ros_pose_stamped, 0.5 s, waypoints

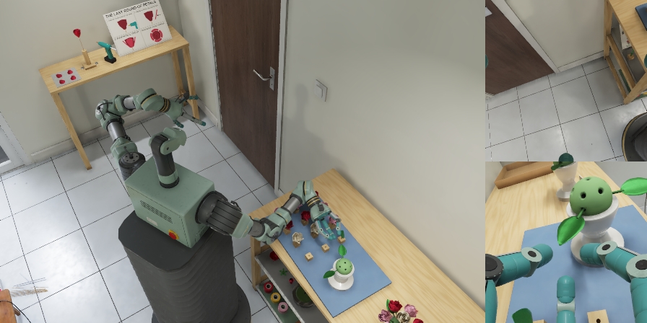R 415 -500 144, -44 -84 -32, -53 53 -66, 30, tips 0 -23 146, 20 11 146, -20 11 147. L 419 223 493, 65 -32 -69, -33 -94 13, 142, tips 0 82 147, 71 -41 147, -71 -41 147. Base. Camera -583 -760 1708, 54 39 -74, 56 -83 -4
right_pose: {position: {x: 0.4154, y: -0.5002, z: 0.1445}, orientation: {x: 0.128, y: -0.801, z: 0.469, w: 0.349}}
right_gripper: {position: 0.0298}
right_thumb: {thumb_x: 0.0000, thumb_y: -0.0227, thumb_z: 0.1463}
right_index: {index_x: 0.0200, index_y: 0.0114, index_z: 0.1464}
right_middle: {middle_x: -0.0201, middle_y: 0.0114, middle_z: 0.1470}
left_pose: {position: {x: 0.4193, y: 0.2231, z: 0.4925}, orientation: {x: 0.911, y: -0.129, z: 0.372, w: 0.126}}
left_gripper: {position: 0.1421}
left_thumb: {thumb_x: 0.0000, thumb_y: 0.0820, thumb_z: 0.1466}
left_index: {index_x: 0.0711, index_y: -0.0410, index_z: 0.1465}
left_middle: {middle_x: -0.0711, middle_y: -0.0410, middle_z: 0.1465}
base: {forward: 0.0000, left: 0.0000, turn_left: 0.000}

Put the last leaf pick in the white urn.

right_pose: {position: {x: 0.4579, y: -0.4854, z: 0.1470}, orientation: {x: -0.144, y: -0.878, z: 0.418, w: 0.184}}
right_gripper: {position: 0.0300}
right_index: {index_x: 0.0201, index_y: 0.0115, index_z: 0.1463}
right_middle: {middle_x: -0.0202, middle_y: 0.0114, middle_z: 0.1470}
left_pose: {position: {x: 0.4191, y: 0.2233, z: 0.4925}, orientation: {x: 0.910, y: -0.129, z: 0.373, w: 0.125}}
base: {forward: -0.0001, left: -0.0001, turn_left: 0.000}
